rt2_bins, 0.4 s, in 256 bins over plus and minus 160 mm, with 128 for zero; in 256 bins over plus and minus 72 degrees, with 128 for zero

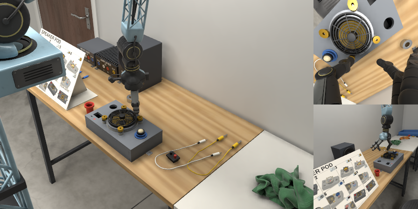R 527 33 147, 10 5 -99, 57 82 10, 64, tips 0 -45 176, 30 122 160, 0 42 178, -30 124 157. Base. Camera -168 -977 996, 51 64 -58, 78 -62 0

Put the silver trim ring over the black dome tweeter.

0 161 190 112 121 123 182 147 128 128 128 128 128 128 128 128 128 128 128 128 128 128 128
